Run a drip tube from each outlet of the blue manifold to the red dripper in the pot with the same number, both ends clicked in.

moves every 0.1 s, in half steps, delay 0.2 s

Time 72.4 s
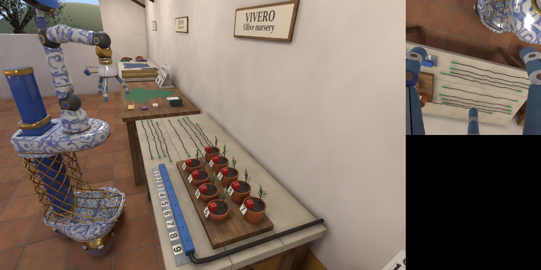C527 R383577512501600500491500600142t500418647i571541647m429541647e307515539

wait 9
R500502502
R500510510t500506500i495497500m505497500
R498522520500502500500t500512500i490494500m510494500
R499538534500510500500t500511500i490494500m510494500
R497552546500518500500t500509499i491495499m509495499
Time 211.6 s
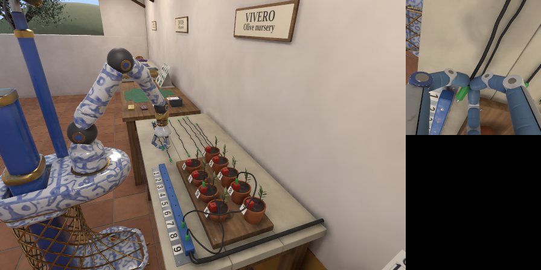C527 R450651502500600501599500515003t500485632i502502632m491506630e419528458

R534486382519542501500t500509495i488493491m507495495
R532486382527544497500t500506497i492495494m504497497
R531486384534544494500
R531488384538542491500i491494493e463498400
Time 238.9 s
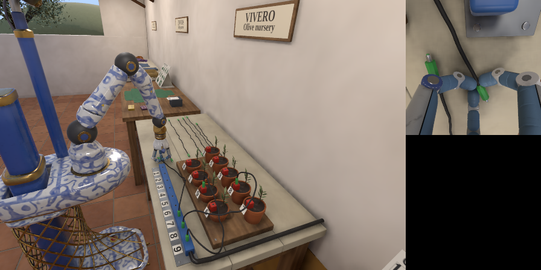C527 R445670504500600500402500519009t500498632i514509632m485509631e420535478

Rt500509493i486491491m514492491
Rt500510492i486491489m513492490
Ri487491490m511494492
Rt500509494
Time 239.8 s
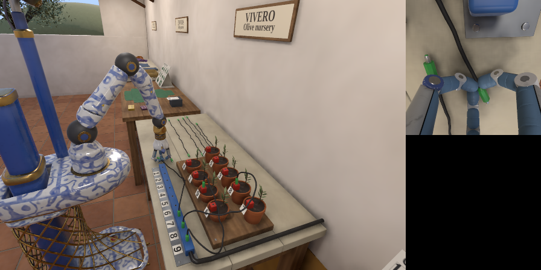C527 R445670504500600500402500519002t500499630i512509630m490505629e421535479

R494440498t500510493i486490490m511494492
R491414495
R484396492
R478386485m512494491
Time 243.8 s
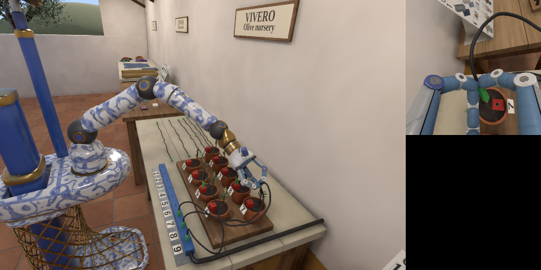C527 R554620390558552438433574499002t500500631i512509631m490505630e448557458

R502520501
hold
hold
hold
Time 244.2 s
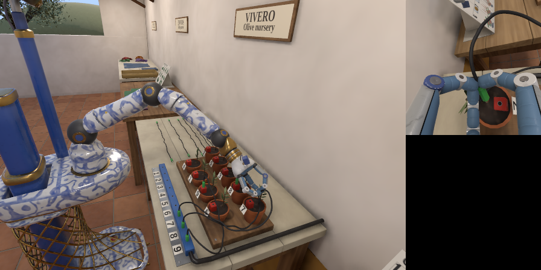C527 R555626390559552438433574498002t500500631i512509631m490505630e450560459

hold
R489506496t500515487i479486481m518490484
R480514490t500518483i476484476m522488479
R481518493t500518483i476483475m522488478
R489520496t500518483
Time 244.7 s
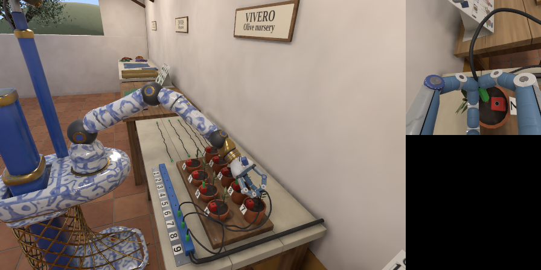C527 R553627389559552438433574498001t500501630i511509631m491505630e450561461

R498522499i476483476
R500522500
R499516502
R498514506
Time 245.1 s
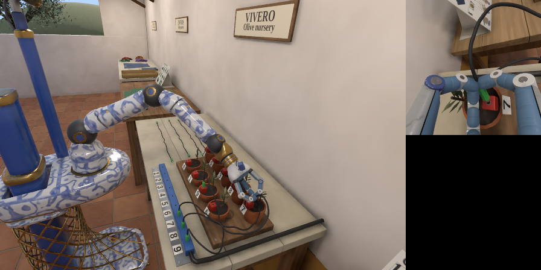C527 R552631389559552438433574498000t500501630i510509631m491505630e451563463

R496510509m522488477
R492510514m522488477
R490510520t500519483
R491512522
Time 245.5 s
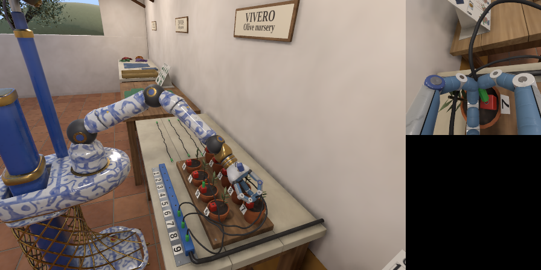C527 R551632389559551438433574498000t500500631i510508631m491504630e450563465

R492516521i476484475
R492518521
R494528517
R496536516
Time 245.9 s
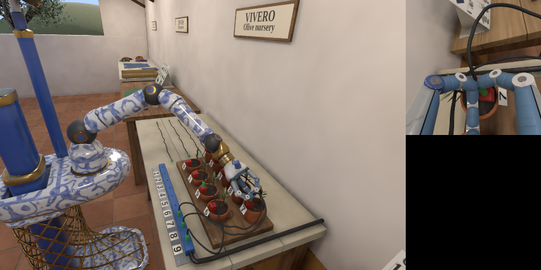C527 R548631392559551437433575498000t500499631i510508631m491504630e449563469

R498534506
R497532497i477490478
R500530496
R504530495
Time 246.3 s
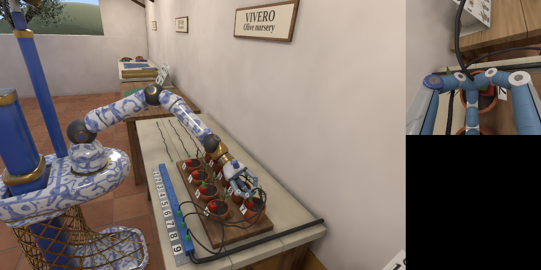C527 R548633394559551438434575498000t500498631i509501629m491503630e449564470

R503528499
R499526502
hold
R497526501
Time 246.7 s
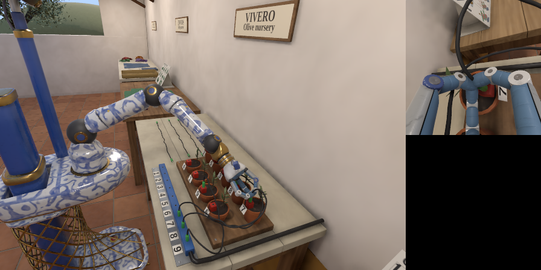C527 R549633393559551438433575498000t500498631i510500630m491503630e450564470

hold
hold
Rm522489476
hold
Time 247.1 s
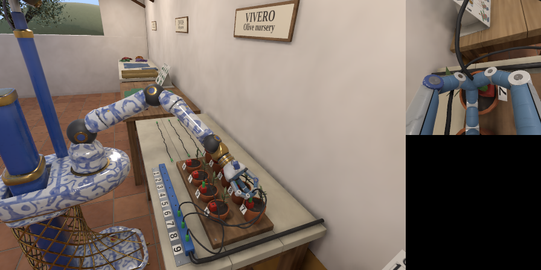C527 R549633393559551438433575498000t500498631i510500630m491503631e449564470

R497520501
R497500501i476492477
R498486499
R498486499t500521482m523488476
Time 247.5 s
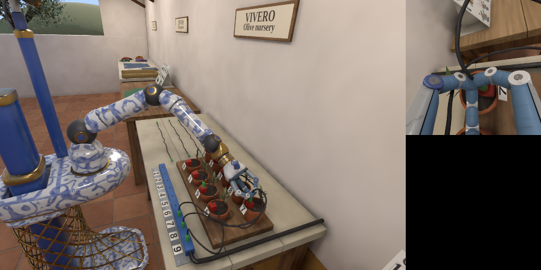C527 R549633394559552438433574498000t500499631i510501630m491503631e449563469

Rt500519483i476489478m522488477
Rt500517484i478490480m521488479
Rt500514487i480491484m518489483
hold
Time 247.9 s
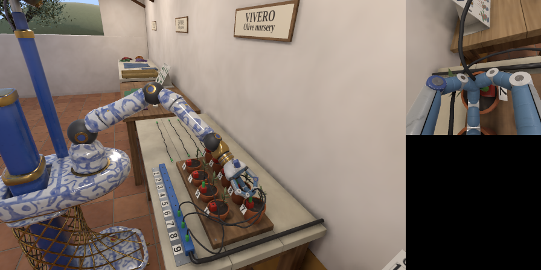C527 R549632394559552438433574498000t500502631i510504631m491505631e449562469

Ri480491483
Rt500515486i479490482m519489481
Rm520488481
Rt500516485i478490481m520488480
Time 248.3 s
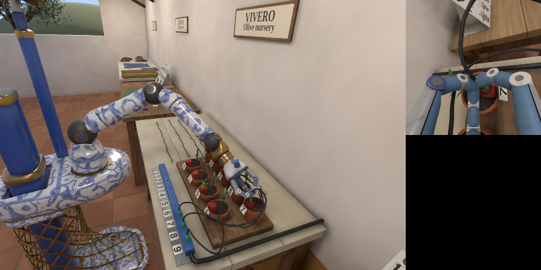C527 R549632394559552438433574498000t500502632i510504631m491505631e449562469

R497500501i478489480m521488479
R497508501t500516484m521487479
Rt500512487i481491483m518489482
R497500501t500497496i492498493m506496492
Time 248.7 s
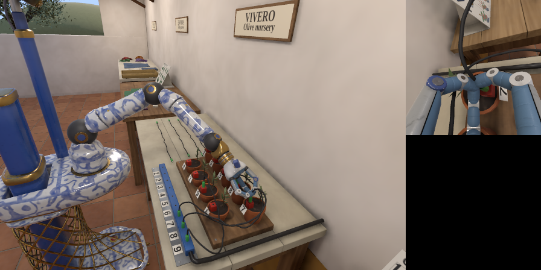C527 R549632394559551438433575498000t500502632i510503631m491505631e449563469

R497498501t500481501i506506501m493504500
R497494501t500478503i510509503m489507502
R491488507t500476504i512511503
R482484514t500489500i510509502
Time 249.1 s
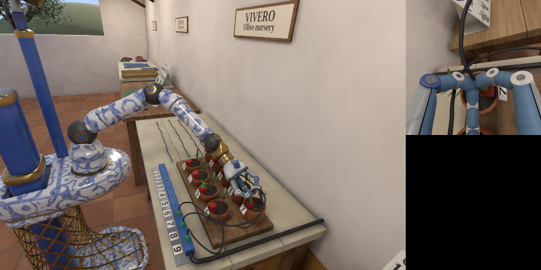C527 R549632394559552438433574498013t500486632i513506631m487507631e449562469

R472472522t500497499i509508501m496502501
R474460529t500502499i501501500
R472450534499504502500i498498500
R467438543500508504500
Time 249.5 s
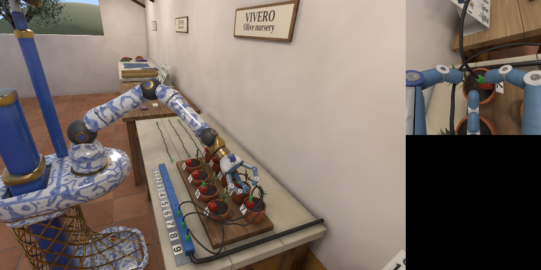C527 R544626398559551438433574498034t500476633i523515633m480512633e444556473

R454446564505520510500i498498500e455438496
R438468585510536519500e464456499
R431488596516554525500m500499500
R429496601523570530500m501500500
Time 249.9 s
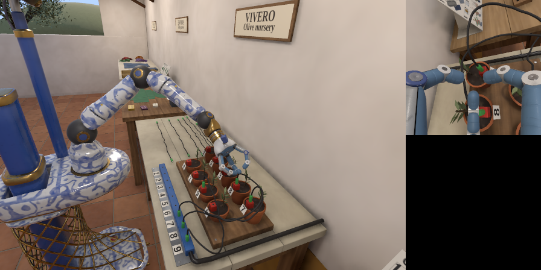C527 R533615411545557431429569510031t500477633i520512633m479512633e434545475

R427502603532578529500
R425504602538580525500
R423502601541580516500
R424500597542580507500
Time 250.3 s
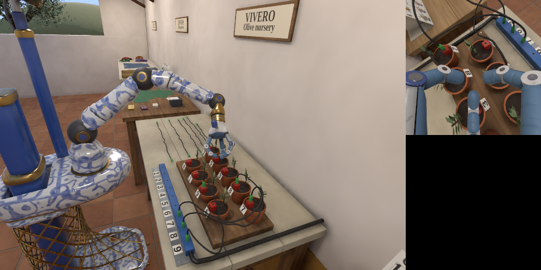C527 R516615434494576436437548562031t500477633i520512633m480512633e440551474

R423498595541580499500
R421498594538578489500
R418498597533578481500e430424499
R416498596528576472500e406414505
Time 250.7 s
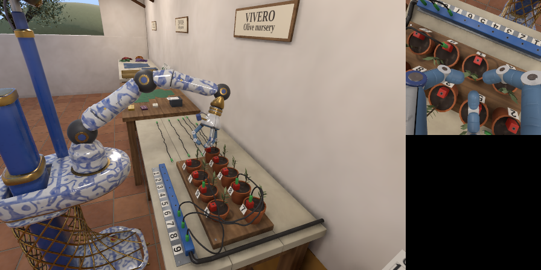C527 R499615456469591473486524596031t500477633i520512633m480512633e437546470

R418498597518576468500e386412502
R416496596511576466500e379420499
R417500599501574468500e382438496
R417508599497572475500e402460499
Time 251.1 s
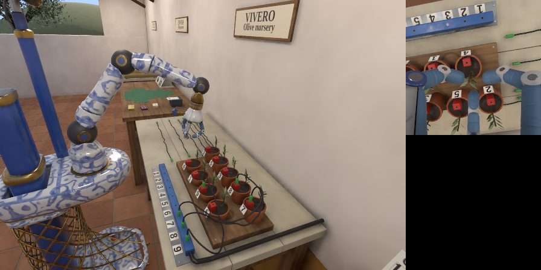C527 R481615479486599501545506589031t500477633i520512633m480512633e413527471

R427528590495570485500
R439556577497566492500
R457586556497556497500
R475608531500544500500
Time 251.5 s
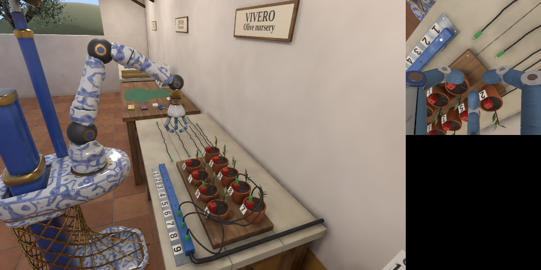C527 R465622499500600500584500553031t500477633i520512633m480512633e398522474

R489612511502528501500
R497598501502514501500
R501574498500506500500
R501548498
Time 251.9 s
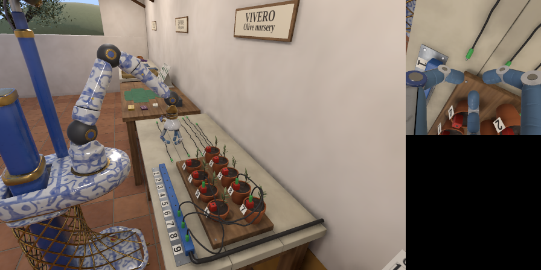C527 R462648504500600499595501532031t500477633i520512633m480512633e404530485

R501526498
hold
hold
R500502500
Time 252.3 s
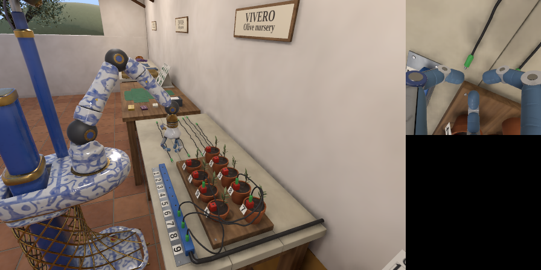C527 R462653503500600499595500532031t500477633i520512633m480512633e407533488

R497516503502498501500
R493532508500496500500
R490546509500492500500
R490554509500490500500
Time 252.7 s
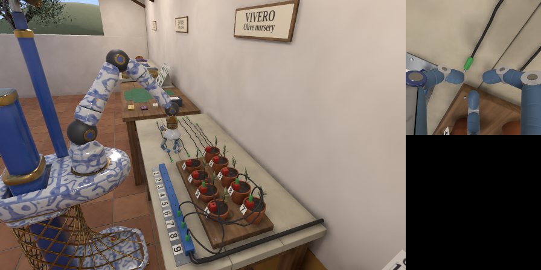C527 R461656504500600500594500533031t500477633i520512633m480512633e408534490

R493550506
R497540503503496499500
R499532502
R500526500500500500500
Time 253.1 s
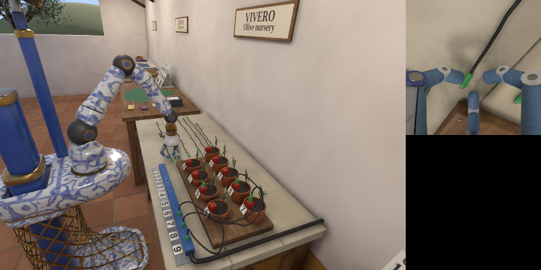C527 R460667506500600500593500538031t500477633i520512633m480512633e413539493

R500514500
R498508499t500502500i498499500m502499500
Rt500504501i496498501m504498501
hold
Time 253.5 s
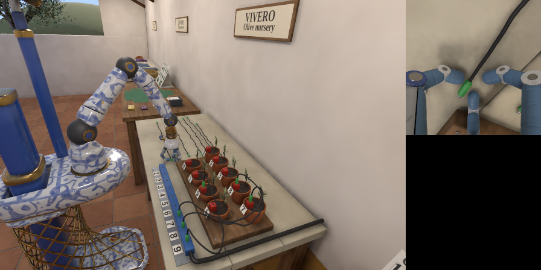C527 R460670506500600500593500538029t500477632i520511632m481512632e415541494

Rt500503501i497498501m503498501
Rt500503501i497498501m504498501
Ri497498501m504498501
Rt500503501i497498501m503498501
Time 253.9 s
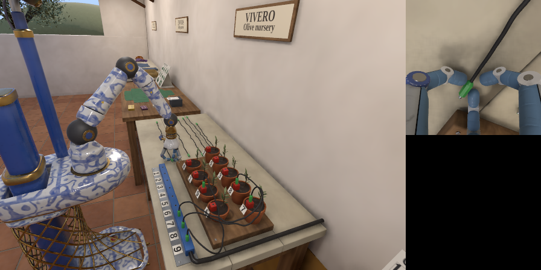C527 R460670506500600500593500538020t500482632i515509632m485509632e415541494

Rt500498501i496498501m499500501
hold
Ri496498500
Rt500498501i496498501
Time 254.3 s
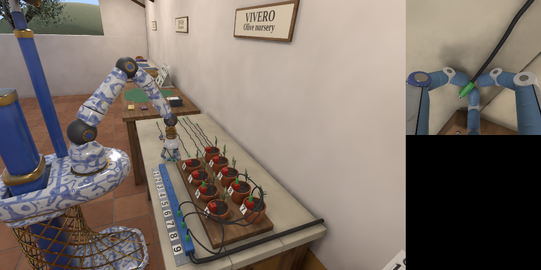C527 R460670506500600500593500538015t500483632i511507632m487508632e415541494

hold
Ri497498501
Ri497498501m499501501
Ri497498501
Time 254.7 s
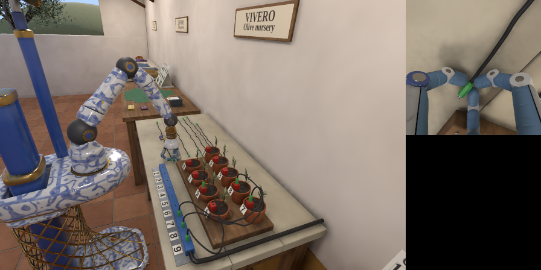C527 R460670506500600500593500538013t500482632i508505632m486508632e415541494

Ri497498501
Ri497498501
Ri497498501
Ri497498501
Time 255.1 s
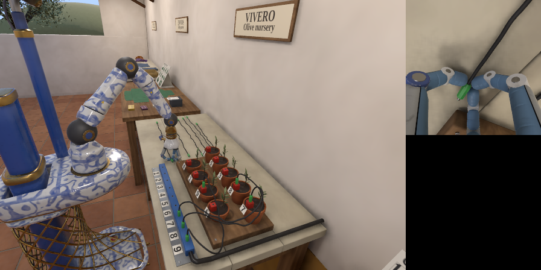C527 R460670506500600500593500538010t500482632i504502631m486508632e415541494

Ri497498501
Rt500504499i496498497m505497498
Rt500509496i491495492m511494493
Rt500513493i487492487m515492489
